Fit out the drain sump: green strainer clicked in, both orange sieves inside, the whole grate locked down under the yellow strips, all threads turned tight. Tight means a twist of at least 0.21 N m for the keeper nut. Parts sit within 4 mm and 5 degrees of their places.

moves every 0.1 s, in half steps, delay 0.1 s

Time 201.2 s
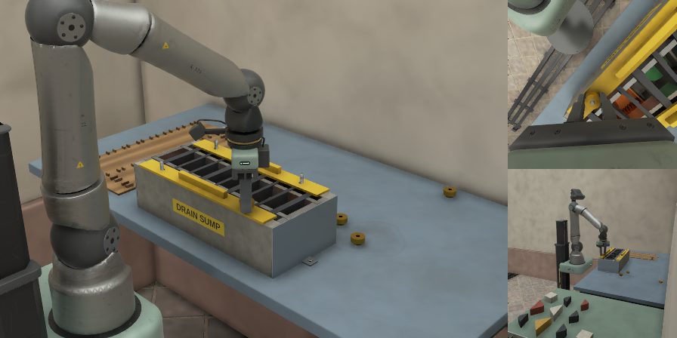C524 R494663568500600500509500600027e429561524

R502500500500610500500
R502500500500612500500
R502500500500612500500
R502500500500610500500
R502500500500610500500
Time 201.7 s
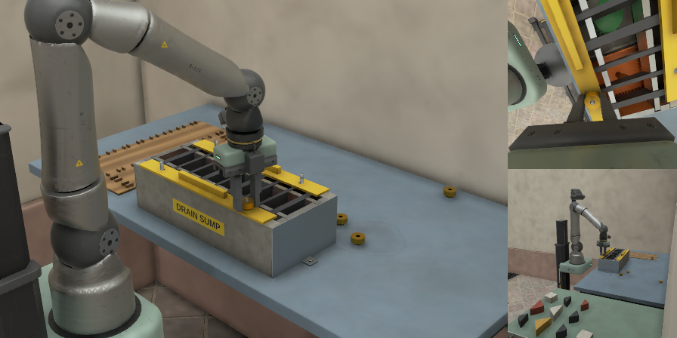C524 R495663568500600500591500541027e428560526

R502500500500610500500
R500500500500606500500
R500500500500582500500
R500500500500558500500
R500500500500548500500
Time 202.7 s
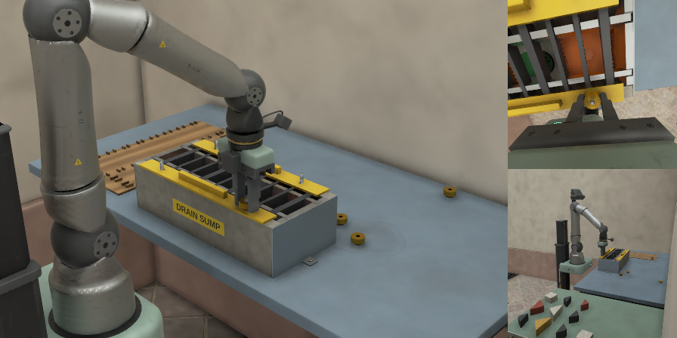C524 R495663568500600500564500423029e427560528

R500500500500512500500e487500521
R500500500500512500500e487500521
R500500500500512500500e489500521
hold
R500500500500504500500
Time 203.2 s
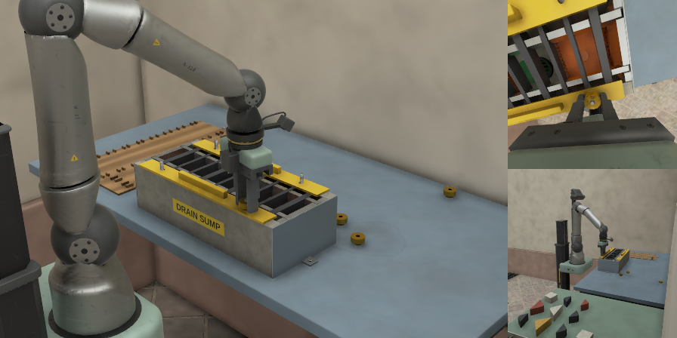C524 R495663568500600500555500417029e424560534

hold
hold
R500498500500508500500e489502517
R500498500500512500500e484502531
R500500500500516500500e482502535
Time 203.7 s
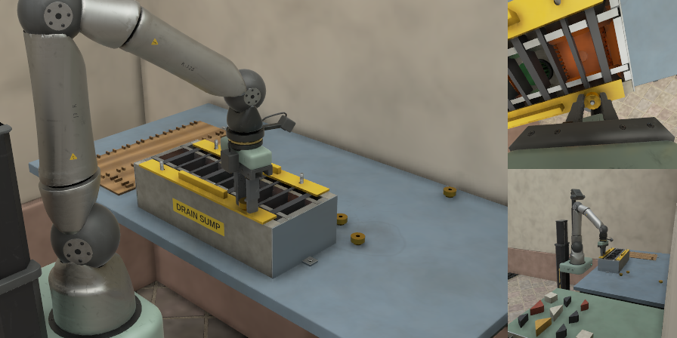C524 R495663568500600500552500415029e423561536

R500500500500516500500e484504531
R498500500500514500500e486504529
R500500500500518500500e482506539
R500500500500524500500e478510558
R500500500500520500500e481510547
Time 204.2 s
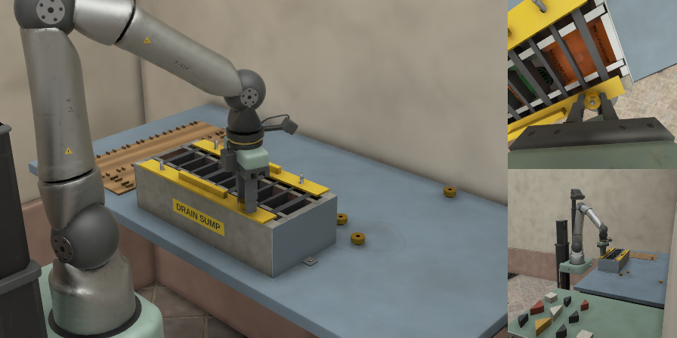C524 R495663568500600500538500407028e419562545

hold
R498500500500502500500
hold
hold
R500500500500512500500e490508531
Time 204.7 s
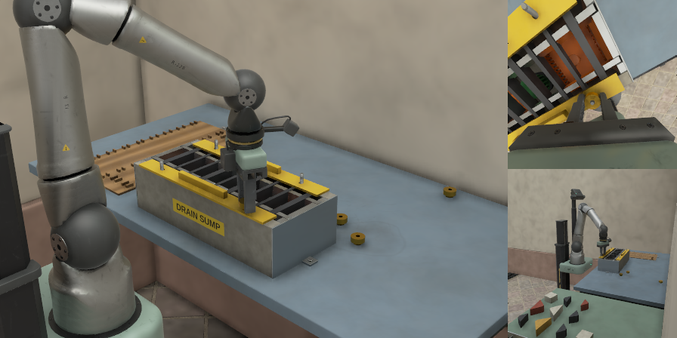C524 R495663568500600500531500405027e416563551

R500500500500530500500e477524576
R500500500498540500500e472536600
R500500500498544500500e477544604
R500500502500532500500e485536575
R500500502500516500500
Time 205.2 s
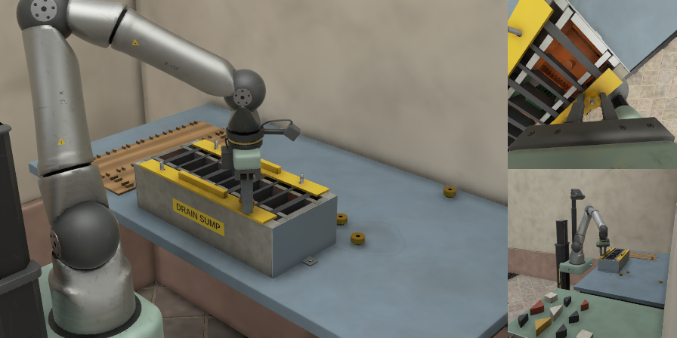C524 R495663568500600500505500400028e411570570

hold
hold
Re499506510
Re497510518
Re495512520
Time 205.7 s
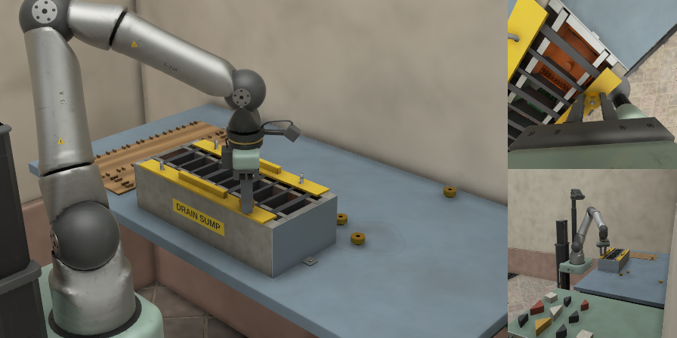C524 R495663568500600500502500400028e411572574

R498500500500502500510e497512520
R498500500500502500509
hold
hold
hold
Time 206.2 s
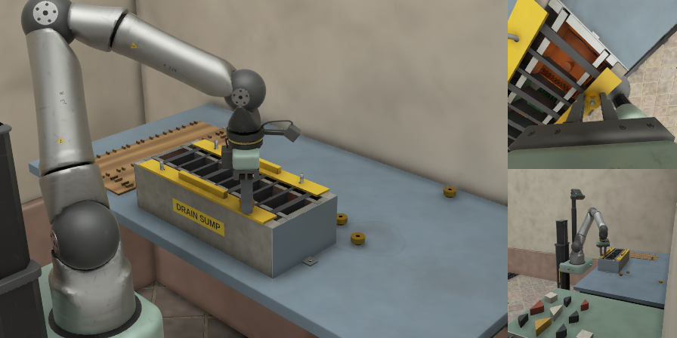C524 R495663568500600500502500400028e410574578

hold
hold
hold
R502500500500498500500
R502500500500484500500e499508512
R500500500500464500500e498516526
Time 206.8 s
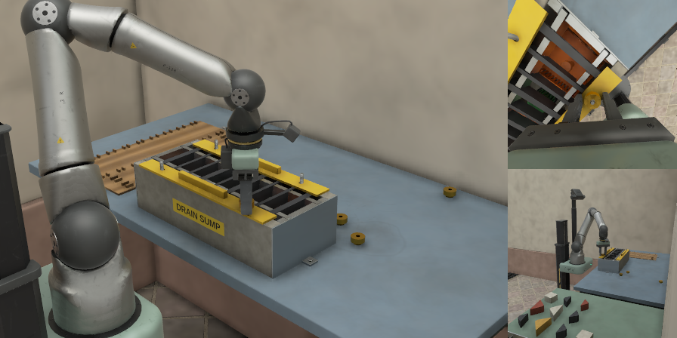C524 R495663568500600500502500400037e410574578

R500500500500434500500e500498498
R500500500500406500500
R500498498500396500500
R500498500500400500500e516456407
R500500500500418500500
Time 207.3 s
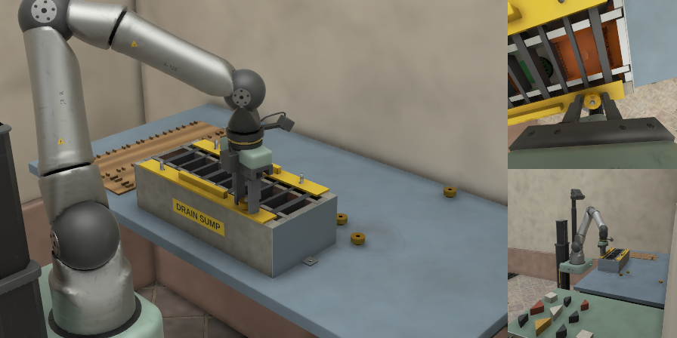C524 R495663568500600500564500423037e411570571

R500502500500438500500
R500500500500462500500
R500500500500482500463
hold
hold
